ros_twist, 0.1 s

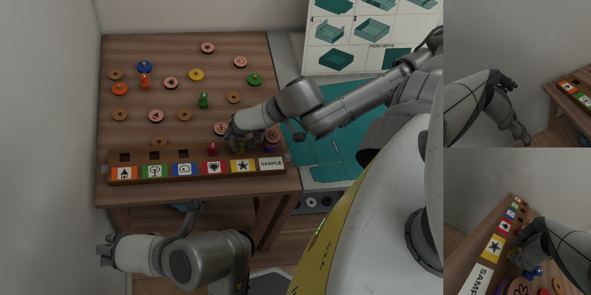R 353 -324 824, 3 1 -100, 87 49 3, 8, tips 17 39 133, 26 63 135, 7 63 135, -11 47 60. L 410 46 926, 19 -29 -94, -86 -51 -2, 104, tips 9 10 133, 25 -112 135, 6 -113 135, -11 -113 131. Base. Camera 202 209 1718, 19 -48 -86, -88 -47 7

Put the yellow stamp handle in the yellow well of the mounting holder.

right_twist: {linear: {x: -0.001, y: 0.005, z: 0.007}, angular: {x: 0.00, y: 0.00, z: 0.00}}
right_gripper: {position: 0.000}
right_thumb: {thumb_x: 0.010, thumb_y: -0.060, thumb_z: 0.010}
right_index: {index_x: 0.010, index_y: 0.030, index_z: 0.000}
right_middle: {middle_x: 0.010, middle_y: 0.030, middle_z: 0.010}
right_ring: {ring_x: 0.000, ring_y: 0.000, ring_z: 0.000}
left_twist: {linear: {x: 0.000, y: 0.000, z: 0.000}, angular: {x: 0.00, y: 0.00, z: 0.00}}
left_gripper: {position: 0.104}
left_thumb: {thumb_x: 0.000, thumb_y: 0.000, thumb_z: 0.000}
left_index: {index_x: 0.000, index_y: 0.000, index_z: 0.000}
left_middle: {middle_x: 0.000, middle_y: 0.000, middle_z: 0.000}
left_ring: {ring_x: 0.000, ring_y: 0.000, ring_z: 0.000}
cmd_vel: {linear: {x: 0.000, y: 0.000}, angular: {z: 0.00}}
